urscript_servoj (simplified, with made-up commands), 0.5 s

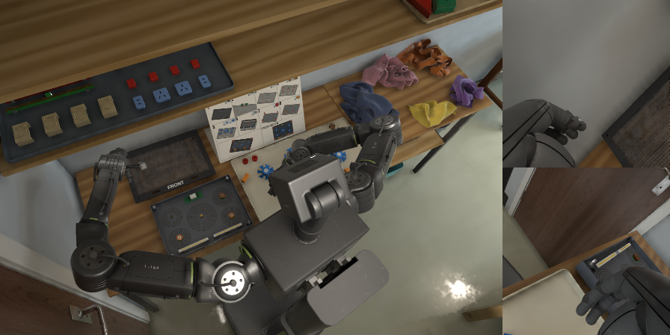R joints 59 68 -97 123 92 -41 -56, 312 -170 85, 0 0 -100, -14 99 0, 34, tips 13 16 104, 20 62 105, 6 62 105, -9 34 55, -18 33 50. L joints 113 56 -123 95 85 -42 28, 599 278 284, 0 0 -100, -97 26 0, 81, tips 13 10 103, 18 -89 104, 3 -90 105, -11 -90 102, -24 -88 86. Torso joints 761. Base. Camera -79 292 1362, 37 -30 -88, -57 -82 4
right: servoj([1.0350, 1.1939, -1.6962, 2.1498, 1.5995, -0.7139, -0.9780])
right: rq_move(147)
right: set_thumb([0.013, 0.016, 0.104])
right: set_index([0.020, 0.062, 0.105])
right: set_middle([0.006, 0.062, 0.105])
right: set_ring([-0.009, 0.034, 0.055])
right: set_little([-0.018, 0.033, 0.050])
left: servoj([1.9799, 0.9735, -2.1404, 1.6543, 1.4864, -0.7285, 0.4893])
left: rq_move(0)
left: set_thumb([0.013, 0.010, 0.103])
left: set_index([0.018, -0.089, 0.104])
left: set_middle([0.003, -0.090, 0.105])
left: set_ring([-0.011, -0.090, 0.102])
left: set_little([-0.024, -0.088, 0.086])
set_torso([0.761])
set_base([0.000, 0.000, 0.0000])

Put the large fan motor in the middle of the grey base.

right: servoj([0.9616, 1.4241, -1.6467, 1.9606, 1.9747, -0.9344, -1.7209])
right: rq_move(146)
right: set_little([-0.018, 0.033, 0.049])
left: servoj([1.9791, 0.9718, -2.1404, 1.6521, 1.4867, -0.7285, 0.4889])
set_base([0.000, 0.000, -0.0001])
